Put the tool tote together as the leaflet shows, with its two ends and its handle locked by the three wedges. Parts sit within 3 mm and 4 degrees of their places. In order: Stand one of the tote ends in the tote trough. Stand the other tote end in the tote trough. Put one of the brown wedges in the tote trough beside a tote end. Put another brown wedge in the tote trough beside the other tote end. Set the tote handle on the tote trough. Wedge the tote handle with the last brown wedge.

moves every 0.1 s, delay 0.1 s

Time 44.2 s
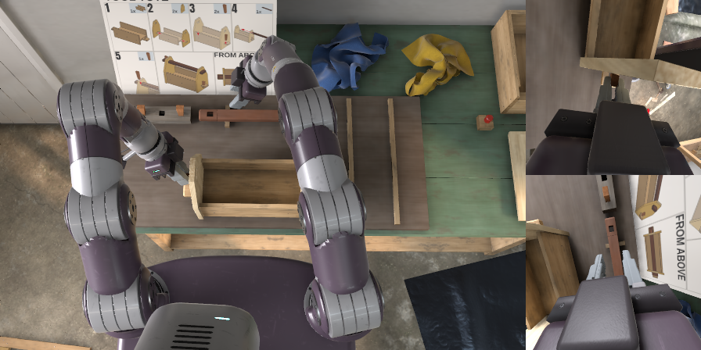C573 R478812391458591499499501600034e515716339 L451821342541588474499472404011e429704336

L502502500
L501500501
L500500502
L501500502501500500500
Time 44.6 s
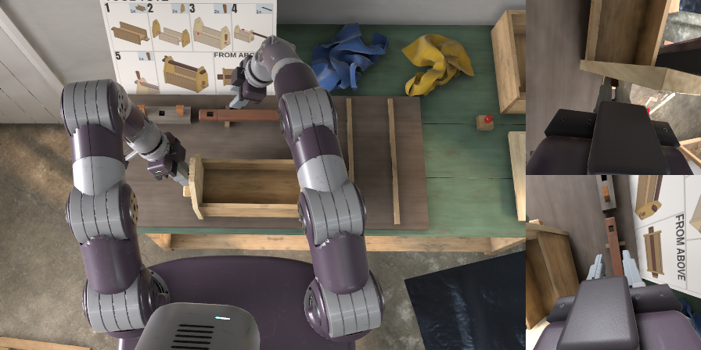C573 R478812391458591499499501600034e515716339 L452822343540588474500472404011e430705337

L501501499508500499500
L501502495514500499500
L499501493511500500500
hold
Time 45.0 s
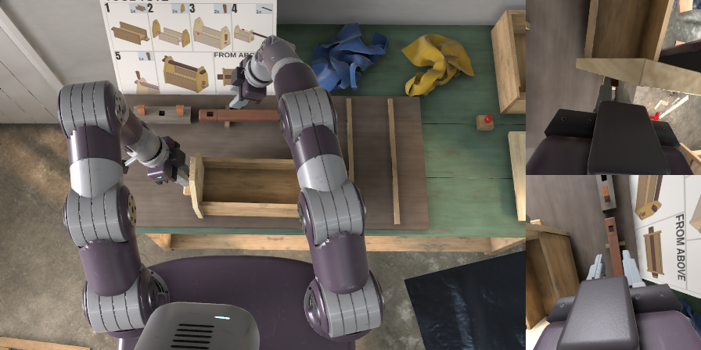C573 R478812391458591499499501600034e515716339 L452823342541590486499485401011e429703335

hold
L501500499
hold
L501500498504500500500
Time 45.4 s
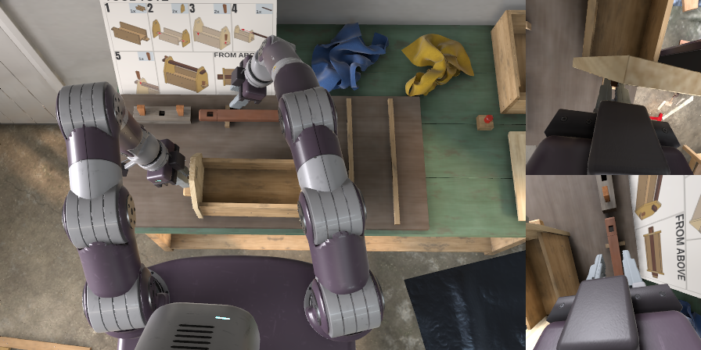C573 R478812391458591499499501600034e515716339 L452823342541590486499485401011e429703335

L501501496508500500500
L500503496509500500500
L500505495509500500500
L500508496506500500500
